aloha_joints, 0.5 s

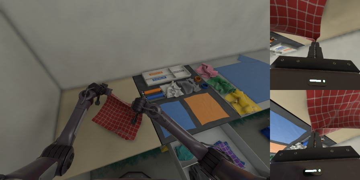R joints 22 14 -46 92 -19 -82 86, 530 -43 943, 44 -10 -89, 35 93 7, 2. L joints 24 11 -10 68 -21 -47 11, 699 206 941, 64 -11 -76, 30 95 11, 2. Torso joints 883. Base. Head 0 49. Camera 135 1 1591, 66 0 -75, 0 -100 0
[0.424, 0.198, -0.174, 1.192, -0.373, -0.821, 0.199, 0.02, 0.383, 0.253, -0.807, 1.605, -0.332, -1.433, 1.509, 0.02, 0.883, 0.000, 0.000, 0.000, 0.001, 0.849]

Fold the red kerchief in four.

[0.455, 0.185, -0.197, 1.132, -0.343, -0.798, 0.187, 0.03, 0.392, 0.253, -0.802, 1.570, -0.332, -1.409, 1.498, 0.03, 0.883, 0.000, 0.000, 0.000, 0.001, 0.849]
